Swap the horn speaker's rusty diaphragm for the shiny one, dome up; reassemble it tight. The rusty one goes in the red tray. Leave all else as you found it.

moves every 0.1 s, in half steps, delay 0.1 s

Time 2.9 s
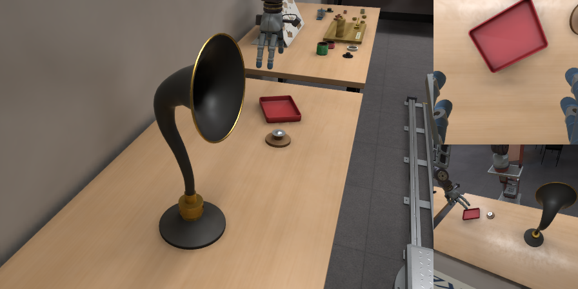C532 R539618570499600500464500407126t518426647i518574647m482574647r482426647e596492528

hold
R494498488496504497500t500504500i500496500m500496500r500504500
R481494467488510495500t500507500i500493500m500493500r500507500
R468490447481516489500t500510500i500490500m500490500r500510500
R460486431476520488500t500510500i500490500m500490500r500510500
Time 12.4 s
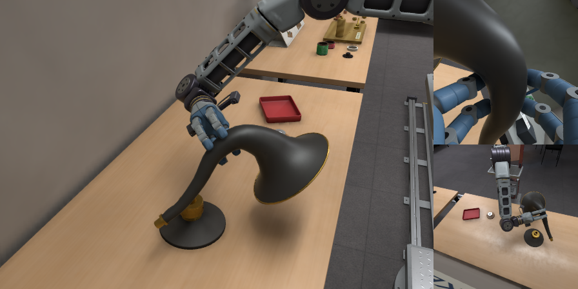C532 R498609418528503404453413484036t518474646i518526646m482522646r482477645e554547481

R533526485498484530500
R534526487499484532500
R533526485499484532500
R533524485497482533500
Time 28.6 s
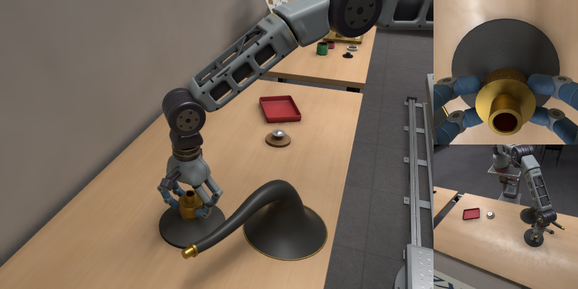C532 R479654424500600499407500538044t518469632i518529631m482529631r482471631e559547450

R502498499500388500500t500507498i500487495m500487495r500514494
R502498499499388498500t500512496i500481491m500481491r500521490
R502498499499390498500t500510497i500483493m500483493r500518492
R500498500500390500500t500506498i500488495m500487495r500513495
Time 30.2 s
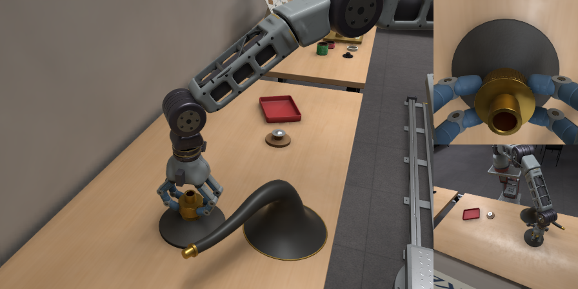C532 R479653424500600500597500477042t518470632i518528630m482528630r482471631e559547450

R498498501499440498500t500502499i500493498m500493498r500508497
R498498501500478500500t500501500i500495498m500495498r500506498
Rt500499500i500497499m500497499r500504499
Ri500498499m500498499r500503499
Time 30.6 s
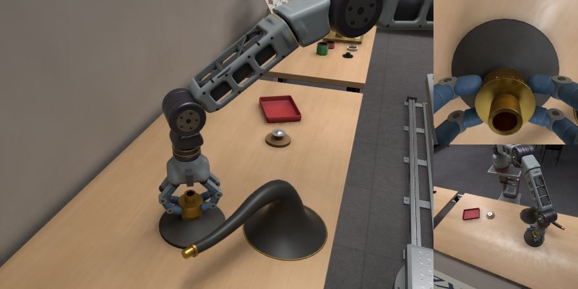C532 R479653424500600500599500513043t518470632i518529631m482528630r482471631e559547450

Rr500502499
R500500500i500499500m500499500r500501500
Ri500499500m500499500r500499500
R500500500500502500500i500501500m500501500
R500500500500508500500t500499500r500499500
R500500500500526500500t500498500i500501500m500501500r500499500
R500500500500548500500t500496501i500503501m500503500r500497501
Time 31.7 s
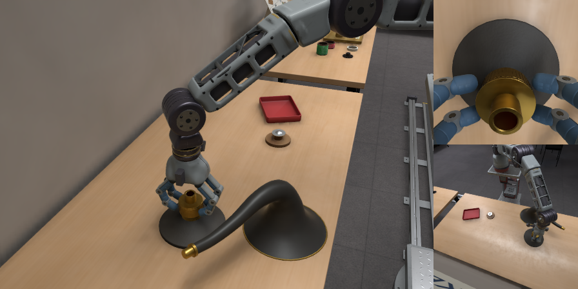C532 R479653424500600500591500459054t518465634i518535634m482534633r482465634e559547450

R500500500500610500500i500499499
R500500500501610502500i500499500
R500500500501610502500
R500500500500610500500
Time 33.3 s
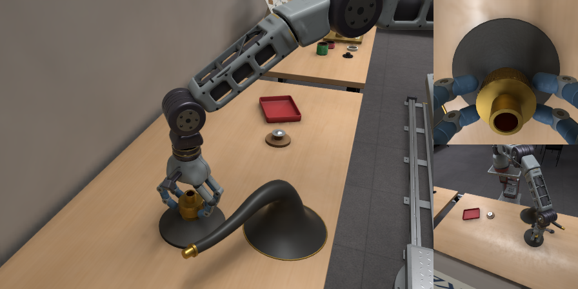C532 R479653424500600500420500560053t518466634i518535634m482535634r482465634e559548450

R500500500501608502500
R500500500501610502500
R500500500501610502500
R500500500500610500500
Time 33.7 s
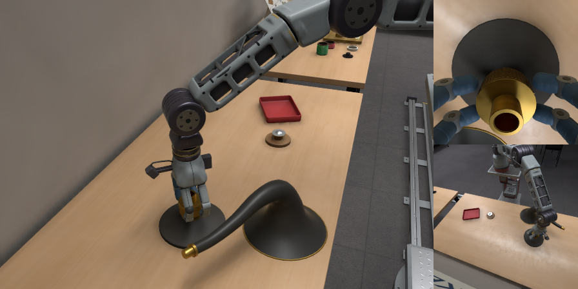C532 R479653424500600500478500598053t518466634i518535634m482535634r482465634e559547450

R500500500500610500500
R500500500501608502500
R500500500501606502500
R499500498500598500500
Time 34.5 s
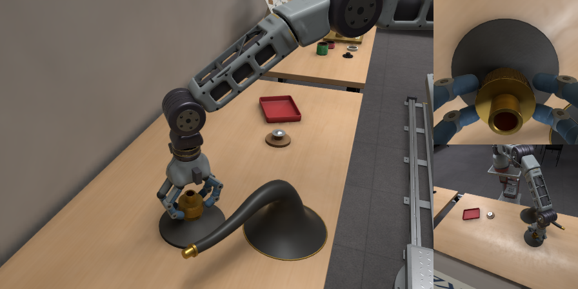C532 R479653424500600500587500549053t518466634i518535634m482535634r482465634e559547450

Rt500501498i500498498m500498498r500502498
R500500500500498500500t500505497i500495497m500495497r500505497
Ri500495497m500495497r500505497
R500500500500494500500i500496498m500496498r500504498
R500500500500482500500
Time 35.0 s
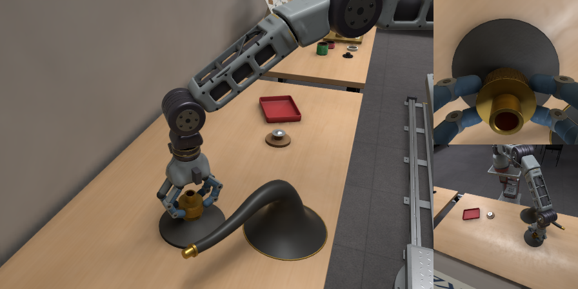C532 R479653424500600500587500550045t518470631i518531632m482530631r482470631e559548450

R500498500500464500500t500501501i500495498m500493498r500505498
R500498500500432500500t500510497i500483492m500481492r500517492
R500498500500404500500t500518493i500473486m500472485r500527486
R500498500500392500500i500475487m500473486r500525487
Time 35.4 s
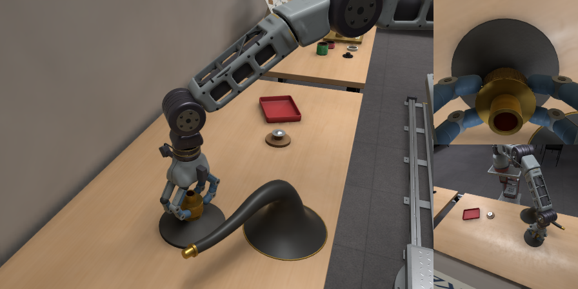C532 R479653424500600500562500578042t519470632i518528630m482528630r482471630e559547450

R500498500500388500500t500513495i500480491m500478490r500520491
R500498500499388498500t500508497i500487495m500484494r500514495
R499498498499390498500t500505498i500492497m500489496r500508497
R499498498500390500500t500503499i500495498m500493497r500505498
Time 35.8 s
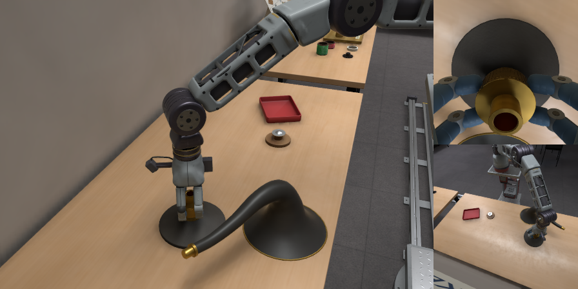C532 R479653424500600500485500599042t519470632i518528630m482528630r482471630e559547450

R499498498500388500500t500501499i500498499m500495498r500503498
R499498498499388498500t499500500i500499500m500497499r500502499
R499498498499388498500t500499500i500501500m500498499r500500499
R499498498500390500500
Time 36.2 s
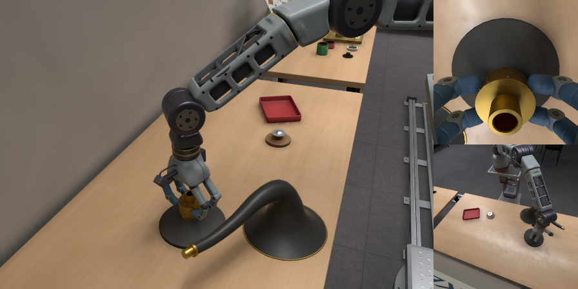C532 R479653424500600500417501556043t518470632i518529631m482528630r482471630e559547450

R502498499500390500500t500501500i500498500m500497499r500503499
R502500499500388500500t500507498i500491497m500490497r500510497
R499500498500388500500t500512496i500482493m500481492r500518493
R499498498500390500500t500512495i500482492m500480491r500519492
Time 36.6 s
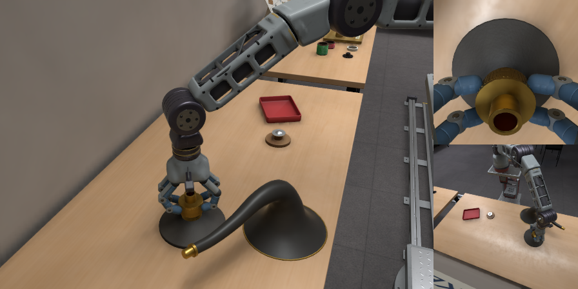C532 R479653424500600500403500477042t519470632i518529630m482529630r482471630e559547450

R502498499501390497500t500508497i500488496m500485494r500513495
R502498499502388499500t500505498i500492497m500489496r500509497
R502500499500388500500t500503499i500496499m500493498r500506498
R502500499499390498500t499502499i500498500m500495499r500504499
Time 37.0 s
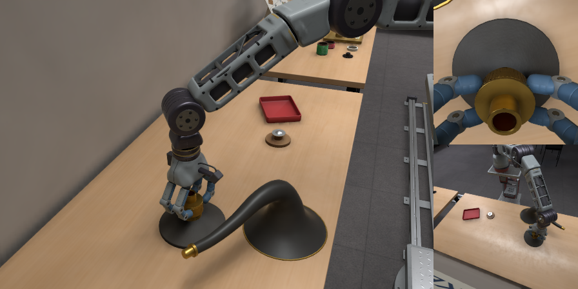C532 R479653424500600500451500413042t519470632i518528630m482528630r482471630e559547450

R500500500499390498500t499501499i501500500m500497499r500502499
R500500500500388500500t500500499i500501500m500498499r500501499
R500500500500388500500t500501499i500500499m500497499r500502499
R500498500500390500500t500506498i500493497m500491497r500509497
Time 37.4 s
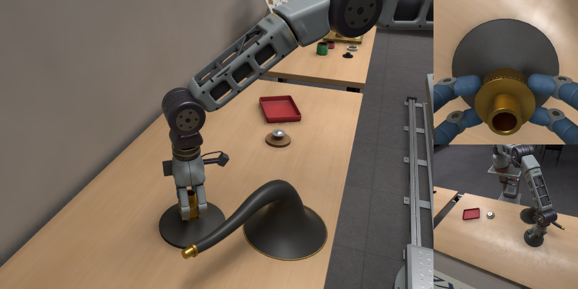C532 R479653423500600500531500405044t518469632i518529631m482528630r482470630e559547450

R500498500500390500500t500511496i500485494m500484493r500516494
R500498500500388500500t500514495i500481493m500480491r500520492
R500498500500388500500t500511496i500485495m500482493r500516494
R500498500500392500500t500508497i500489497m500487495r500511496
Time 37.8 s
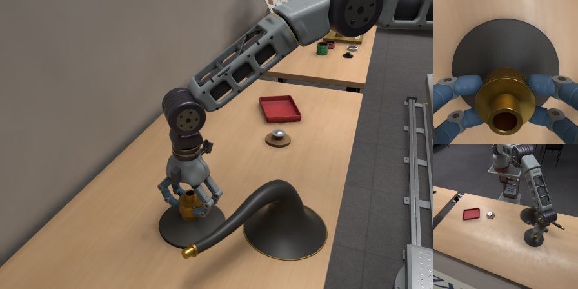C532 R479653423500600500591500458043t519470632i518529630m482528630r482471630e559547450

R500500500500404500500t500505498i500493498m500490497r500507498
R500500500500440500500t500503499i500496500m500493498r500505499
R500500500500478500500t500502499i500499500m500496498r500502499
Rt500501500m500497499r500501500
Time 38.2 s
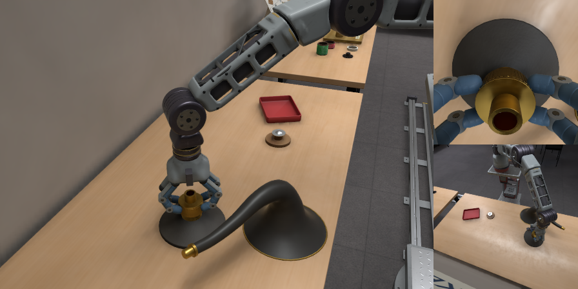C532 R479653424500600500599500513043t519470632i518529631m482528631r482471630e559547450

Rt500499500i500501500m500498499r500499500
Rm500499500
Rt500500499
Rt500501500m500501500
R498500501500502500500t500499500
R500500500500508500500i500501500m500501500r500499500
R500500500500526500500t500498500m500501500
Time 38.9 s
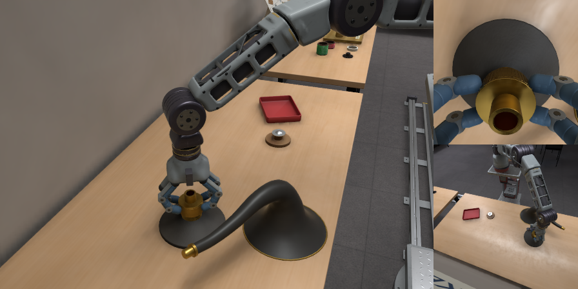C532 R479653424500600500599500512045t519469632i518530631m482530631r482470630e559547450

R500500500500548500500t500497502i500504502m500503501r500496503
R500500500500574500500t500496503i500505504m500504503r500496504
R500500500500596500500i500504503r500497503
R500500500500608500500
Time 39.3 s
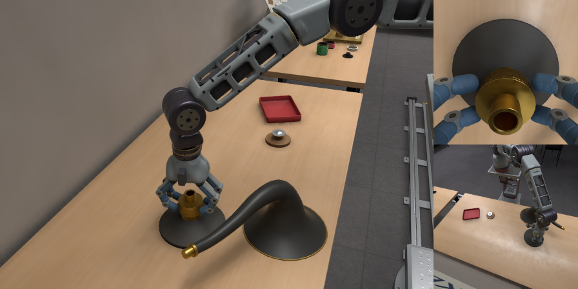C532 R479653424500600500595500469053t519465634i518534634m482533633r482466633e559547450

R500500500500610500500t500501500m500501501
R500500500500610500500t500501500
R500500500500610500500
R500500500500610500500
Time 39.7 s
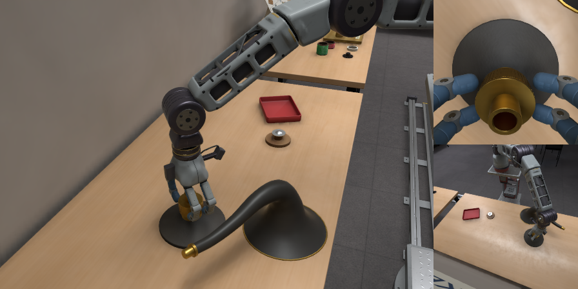C532 R479653424500600500543500410053t519466635i518535634m482535634r482466634e559547450

R500500500500610500500i500499500
R500500500500608500500t500500499
R500500500502608499500
R500500500503610501500
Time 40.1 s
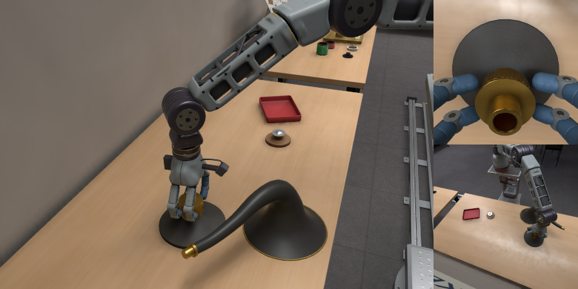C532 R479653424500600500464500407053t519466634i518534634m482535634r482466634e559547450

R500500500501610502500
R500500500500610500500
R500500500500610500500
R500500500501610502500
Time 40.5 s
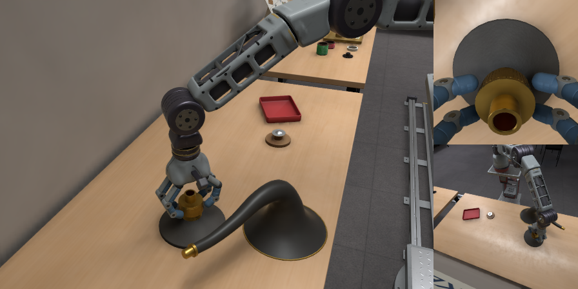C532 R479653424501600500404501472053t519466634i518534634m482535634r482466634e559548450

R500500500501608502500
R500500500500608500500
R500500500500610500500
R500500500501610502500
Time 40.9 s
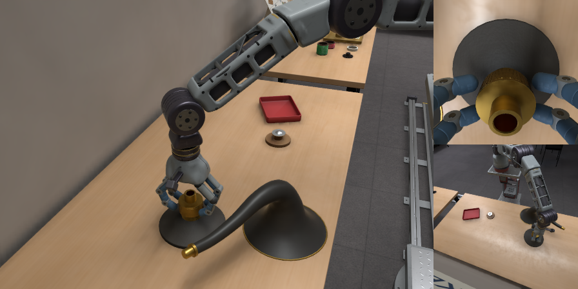C532 R479653423501600500409501542053t519466634i518534634m482535634r482466634e559548450

R500500500501610502500
R500500500501610502500
R500500500500610500500
R500500500498610501500
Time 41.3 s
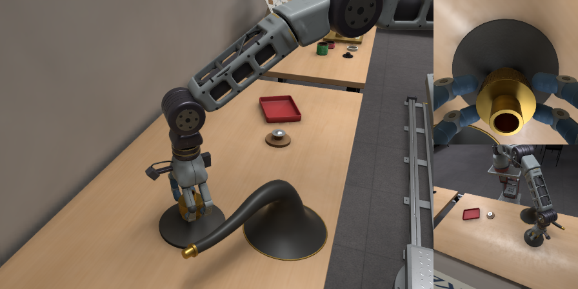C532 R479653424500600500468500595053t519466634i518534634m482535634r482466634e559547450

R500500500501610502500
R500500500501608502500
R500500500500608500500
R500498500500606500500
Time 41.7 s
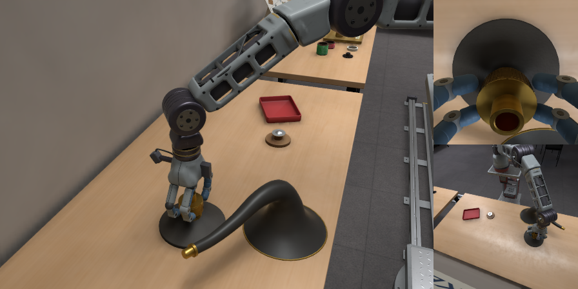C532 R479653423500600500547500588053t519466634i518534634m482535634r482466634e559547450

R500500500500598500500
R500500500501560502500
R500500500500522500500
hold
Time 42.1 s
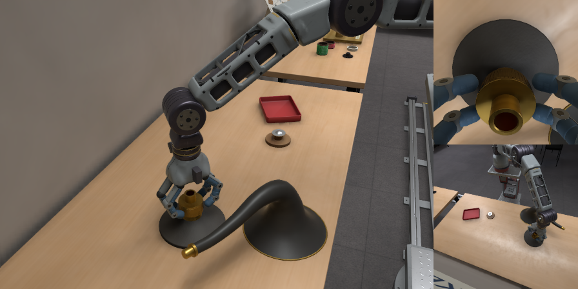C532 R479653424500600500587500549053t519466634i518534634m482535634r482466634e559547450

hold
Rt500502498i500499498m500498498r500502498
Rt500505497i500495497m500495497r500505497
R500500500500498500500i500496497m500495497
R500500500500494500500i500496498m500496498r500504498
R500500500500480500500t500499501i500497499m500497499r500503499
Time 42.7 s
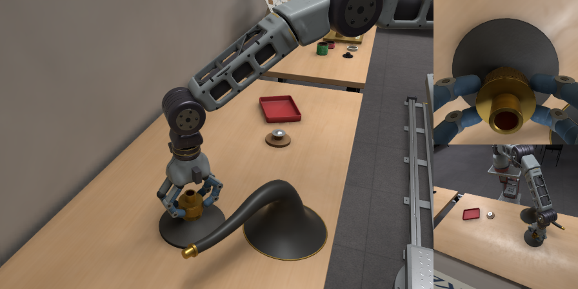C532 R479653423500600500587500549046t519469631i518531632m482531632r482469631e559547450

R500500500500464500500t500497502i500501500m500498499r500502499
R500500500500434500500t500506499i500488496m500486495r500514495
R498498501500408500500t500516494i500476488m500475487r500525487
R498498501500398500500t500523490i500468482m500468481r500532481
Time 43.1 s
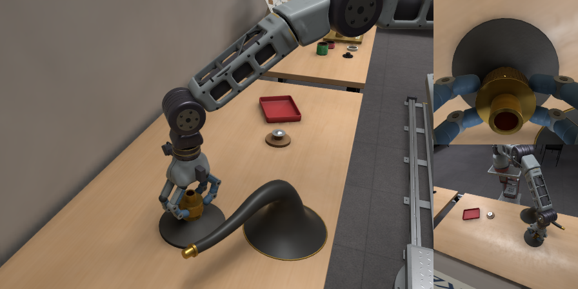C532 R479653424500600500569500572045t519469632i518530631m482529630r482471630e559547450

R498498501500396500500t500519492i500472485m500470483r500530483
R497498499500394500500t499515494i500476488m500475487r500525487
R497498499500394500500t499512496i500480491m500478490r500522490
R497498499500394500500t499510497i500482493m500481492r500519492
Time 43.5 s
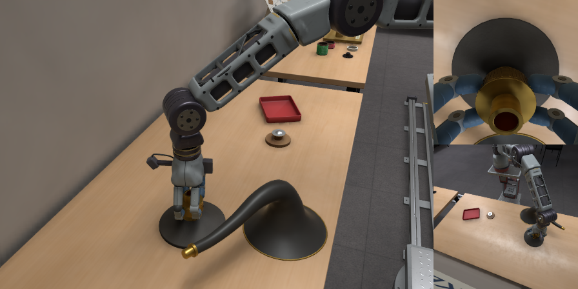C532 R479653424500600500500500600042t519471632i518529631m482528630r482472630e559547450

R497498499499394498500t500509497i500484494m500483493r500517493
R497498499499394498500t500508497i500486494m500484493r500516493
R499498498500394500500t500507497i500488495m500486494r500514494
R499498498500394500500t500506498i500489496m500487495r500513495
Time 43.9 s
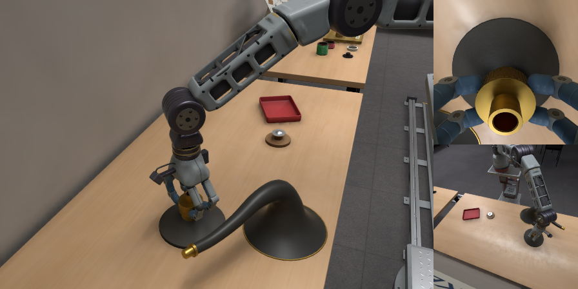C532 R479653424500600499429501570043t519470632i518529631m482528630r482472631e559547450

R499498498500394500500i500490496m500488495
R499498498500394500500t500505498r500512495
R499498498500396500500
R501498497499396498500i500491497
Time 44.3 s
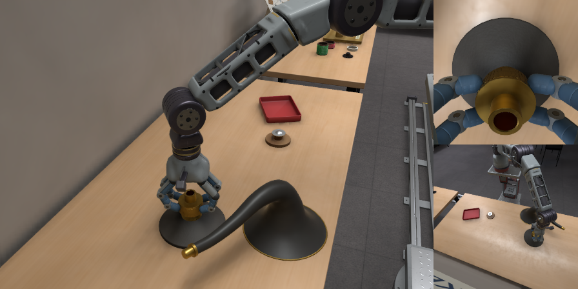C532 R479653424500600500400500499043t519470632i518529631m482528630r482472631e559547450

R501498497499394498500
R501498497500394500500
R501498497500394500500
R502498499502394499500
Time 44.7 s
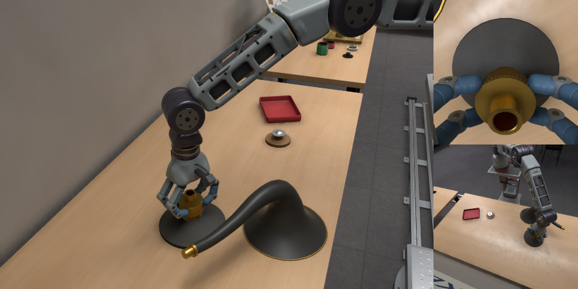C532 R479653424500600500429500429043t519470632i518529631m482528630r482472631e559547450

R502498499502394499500
R502498499499394498500
R502498499499394498500t499507498i500488496m500486495r500515494
R502498499500394500500t499514495i500479491m500477489r500524488
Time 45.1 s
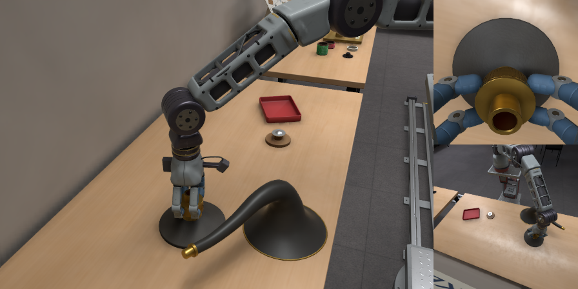C532 R479653424500600500500500400043t519470632i518529631m482528630r482472631e559547450

R502498499500394500500t500516493i500475488m500474486r500526486
R502498499500396500500t500518491i500474486m500472484r500529483
R500498500500396500500i500473486
R501498502500396500500
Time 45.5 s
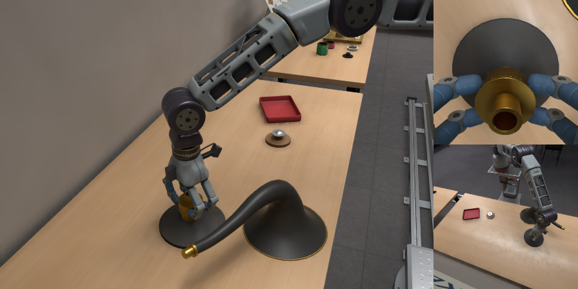C532 R479653423500600500577500436043t519470632i518529631m482528630r482472630e559547450

R501498502500404500500t500518492
R500496500500440500500
R500494500500478500500
R500492500
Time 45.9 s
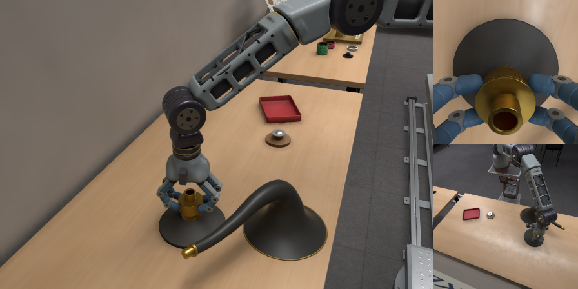C532 R479652423500600500599500486042t519470632i518529631m482528630r482472630e559546450

R500490500t499514494i500478490m500477489r500524488
Rt499511496i500483493m500481492r500520491
R500496500t499509496i500486494m500484493r500517492
Rt500515494i500478490m500476488r500525487
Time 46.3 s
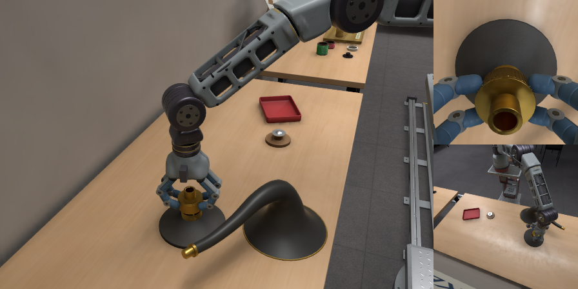C532 R479651424500600500599500487043t519470632i518529631m482528630r482472630e559545450

Rt500518492i500474487m500472485r500528484
Rt500519491i500473486m500472484r500529483
R500494500
R500486500
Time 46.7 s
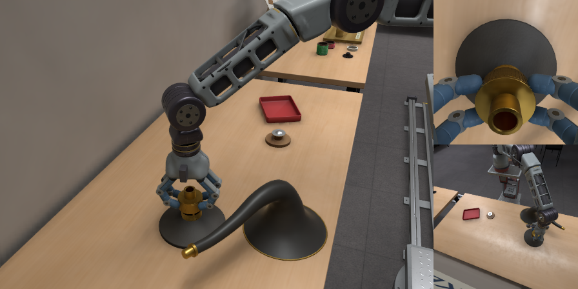C532 R479650424500600500599500487043t519470633i518529631m482528630r482472630e559545450

R500476500
R502472504
R508480516500510500500
R519496533500520500500
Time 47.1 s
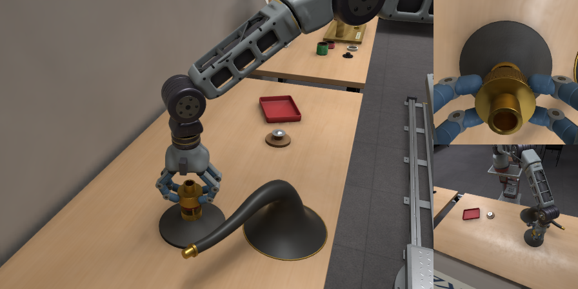C532 R479646424499600500599500486043t519470633i518529631m482528630r482472630e560542450

R532516558500530500500
R544534576502536499500
R548544585502538499500
R551552586499538498500
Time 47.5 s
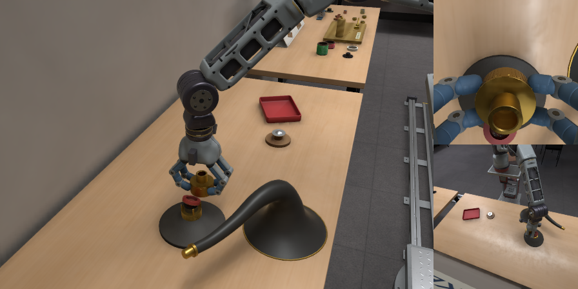C532 R487650437500600500593501464043t519470633i518529631m482528630r482472630e561533456

R545550578500534500500
R538548566500530500500
R525548539502518499500
R508540516
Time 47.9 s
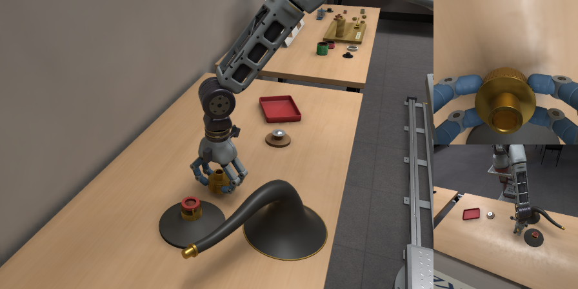C532 R496661453500600500582500442043t519470633i518529631m482528630r482472630e560530464

R500524500
R499506498500500500500
R500502500t500517492i500475488m500474487r500526485
Rt500518492i500474487m500473486r500528484
R500502500t500514494i500479491m500478490r500522489
